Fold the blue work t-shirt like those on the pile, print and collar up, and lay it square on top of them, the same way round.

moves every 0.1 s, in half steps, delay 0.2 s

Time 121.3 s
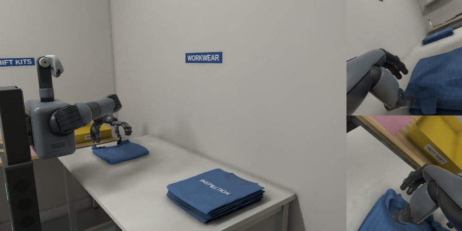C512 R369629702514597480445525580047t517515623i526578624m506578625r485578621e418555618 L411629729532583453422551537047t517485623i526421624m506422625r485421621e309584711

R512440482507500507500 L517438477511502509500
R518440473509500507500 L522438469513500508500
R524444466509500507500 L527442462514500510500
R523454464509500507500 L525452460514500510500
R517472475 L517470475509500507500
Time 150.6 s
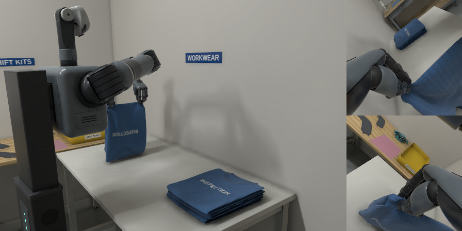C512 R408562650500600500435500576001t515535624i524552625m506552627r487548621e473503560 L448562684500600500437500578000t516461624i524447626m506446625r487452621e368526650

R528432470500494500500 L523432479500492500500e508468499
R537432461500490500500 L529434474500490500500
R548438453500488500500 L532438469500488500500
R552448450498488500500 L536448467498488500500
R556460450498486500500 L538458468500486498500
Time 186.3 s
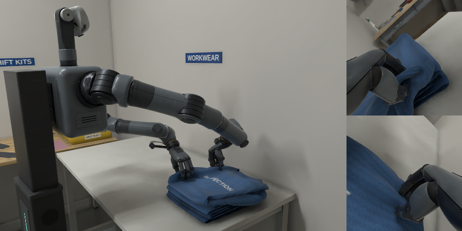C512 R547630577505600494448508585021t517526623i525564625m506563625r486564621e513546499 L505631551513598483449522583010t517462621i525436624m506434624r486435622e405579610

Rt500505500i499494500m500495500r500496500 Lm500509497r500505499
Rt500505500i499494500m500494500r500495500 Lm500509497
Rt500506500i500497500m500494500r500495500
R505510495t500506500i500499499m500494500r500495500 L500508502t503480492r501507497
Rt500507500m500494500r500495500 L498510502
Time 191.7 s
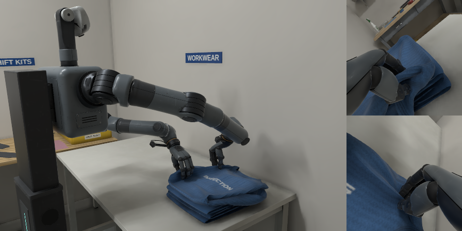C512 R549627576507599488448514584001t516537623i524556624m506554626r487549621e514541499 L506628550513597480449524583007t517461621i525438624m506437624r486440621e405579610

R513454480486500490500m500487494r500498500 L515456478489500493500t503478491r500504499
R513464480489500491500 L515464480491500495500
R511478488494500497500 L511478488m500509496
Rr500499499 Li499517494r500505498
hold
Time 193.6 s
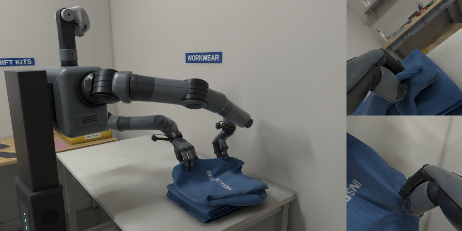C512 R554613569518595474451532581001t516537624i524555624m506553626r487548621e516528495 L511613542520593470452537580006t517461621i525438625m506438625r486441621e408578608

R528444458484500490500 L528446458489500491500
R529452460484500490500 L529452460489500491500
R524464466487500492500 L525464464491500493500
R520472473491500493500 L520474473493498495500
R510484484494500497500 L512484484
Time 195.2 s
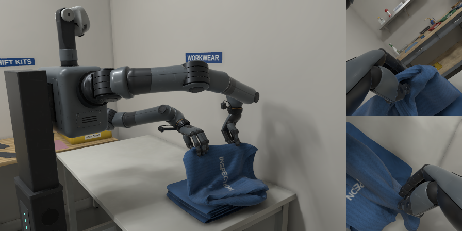C512 R563595554529586458455551574001t516537624i524555624m506553626r487548621e516517491 L521596528528587459455550574006t517461621i525438625m506438625r486441621e416575601

hold
hold
hold
hold
hold
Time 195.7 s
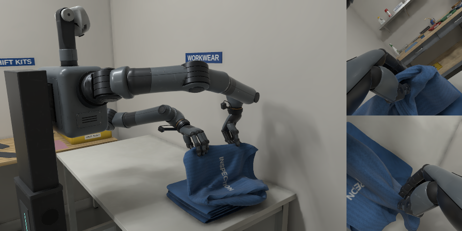C512 R563595554529586458455551574001t516537624i524555624m506553626r487548621e516517491 L521596527529587459455550574006t517461621i525438625m506438625r486441621e416575601

hold
R500514502 L496514503498502498500
R499528504498500498500 L495530505495502497500
R495538509497500496500 L493538509495500497500
R492538515497500496500 L492538515496498499500
R485534522495500497500 L485538522496500499500
R478530533495500497500 L478532529495500497500
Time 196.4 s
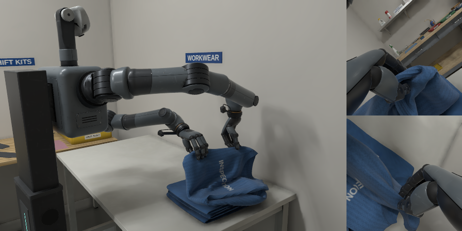C512 R562602555530585457456552573001t516537624i524555624m506553626r487548621e516520493 L520602529530585457457553573006t517461621i525438625m506438625r486441621e413578601

R473530540497500496500 L474532534495500497500
R470532543497500496500 L473532538
R470534543495500497500t505531486 L471534538496500499500
R472538542 L473538538495500497500
R472538542498500498500 L473540536
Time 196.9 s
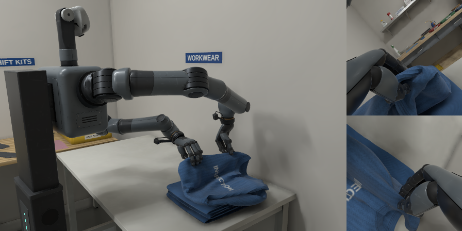C512 R556610565532583454458556571001t516537624i524554624m506553626r487548621e516524503 L514611537531583454458556571006t517461621i525438625m506438625r486441621e404583604

R472540542497500496500i499486494 L473540538498500498500
R471536540497500496500 L475536536495500497500
R473532540495500497500 L474536534
R475526536 L478528529496500499500
R478524531497498496500 L480526527496500499500
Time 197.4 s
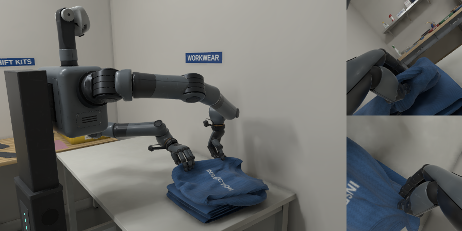C512 R548621576533581451459559570001t516536624i524554624m506553626r487548621e513531515 L507621547534580450459560569006t517461621i525438625m506438625r486441621e396587605

R482520527m500487494 L483520523498500498500
R485516524 L486516518
R490508516 L491508511
L497504505
hold
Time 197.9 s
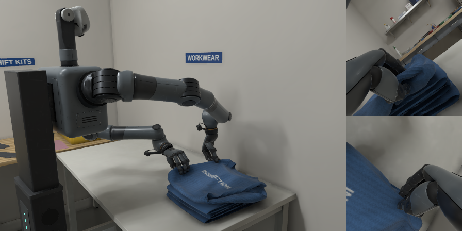C512 R544626583535579450460561568001t516536624i524554624m506553626r487548621e510534521 L503627553535579449460562568006t517461621i525438625m506438625r486441621e392588606

hold
hold
hold
hold
hold
hold
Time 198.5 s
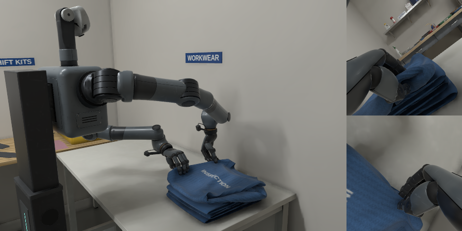C512 R543626583535579450460561568001t516536624i524554624m506553626r487548621e510534521 L503627553534579449460562568006t517461621i525438625m506438625r486441621e392588606

R500500500498500500500t504526489i499490496m500491495r500502500 Lt503482493i499514495m500507497r500501499
R500502500t502507496i500504499m500505498r499511501 Lt501499499i500502498m500498499r499493500
Rt501486500i501516501m500516499r498522502 L498502502t500517502i501490500m500488500r499485500
R498502500t501480501i502516501m500522501r498522500 Lt500522502i501486500m500487500r499488500
R498502502t501477501i502519501m500517500 L498502502t500523502i501485501m500486500r499489500
R496500503t500489500i501510500m500510499r499508498 L496500503t500512501i501492500m500494500r499494500
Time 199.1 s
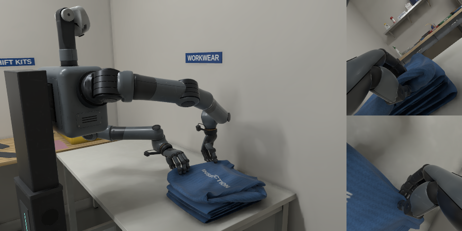C512 R543627583535579449460562568022t517528623i525567624m506567625r486567623e510535522 L503627554535579449460562568027t517473623i526430625m506429625r485429621e392588606

R497498505500502502500i500505500m500503499r500505499 L497498505t500504500i500498500
R495496507t500501500 L495496507t500499500m500501500
R493496509500500500500 L493496509i500501500
R491494511 L491494511
R492490513 L492490513e490494516
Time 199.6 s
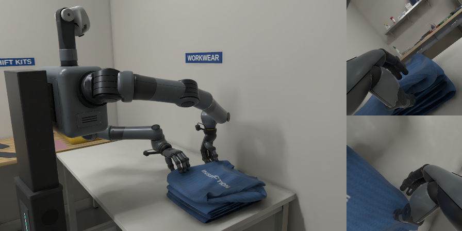C512 R542626585534579449460561568042t517517624i526576625m506576625r485576621e510535523 L502627555535579449460562568044t517484624i526423625m506423625r485423621e390588606

R490486516 L490486514
R490480516502500502500 L488478514504500501500
R488472516507500505500 L488472516507500505500
R490460514509500507500 L490460514509500507500
R491452511511500509500 L493450511511500507500
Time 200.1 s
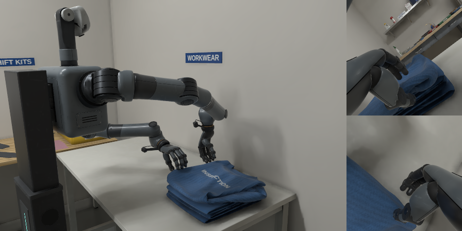C512 R539622589533580451459559569042t517518624i526576625m506576625r485576621e510533524 L499622559534581451459559569044t517483624i526423625m506423625r485423621e387587611

R497440506516502510500e516464468 L497440505514500510500
R500434498518500512500 L500434502516500512500
R509434481516498512500 L500444502516500510500
R519438465514496512500 L499462504512498511500
R526442458512496512500 L499472506509496509500
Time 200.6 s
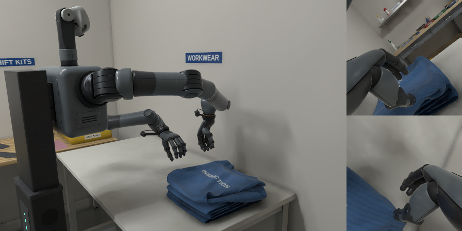C512 R539606590526589462454546576042t517518624i526576625m506576625r485576621e514524514 L498608562526589462454546576044t517483624i526423625m506423625r485423621e389580620

R526446456512496512500 L499474510509496507500
R526450458512494512500 L500474514509496509500
R526454456510494511500 L502474514509496509500
R528462452510496511500 L502474514509498509500
R527470450512496511500 L502476516509498509500
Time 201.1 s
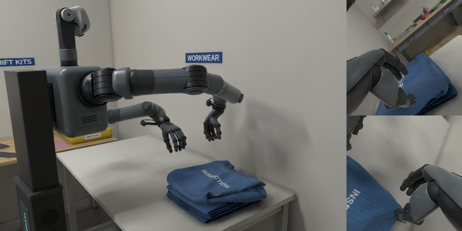C512 R546592579518595474446531578042t517518624i526576625m506576625r485576621e516520499 L497601565520594472448535578044t517483624i526423625m506423625r485423621e392575624

R527476450511494509500 L504476516509496507500
R527478448509496505500 L504476518509496507500
R529480446508496503500 L504476518509498509500
R529484446508496503500 L504476518509498509500
R530484443509496505500 L504476518509496507500
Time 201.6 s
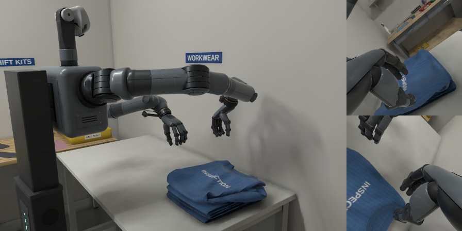C512 R553585565513598485441520578042t517518624i526576625m506576625r485576621e515520487 L498595570514597480443524579044t517483624i526423625m506423625r485423621e396570628

R528486442507496505500 L507478519509494507500
R530486439508496503500 L507478523509494507500
R530488437508496503500 L510476525509494507500
R531488435508496503500 L510478527509494507500
R531490435508496503500 L512478527509496507500
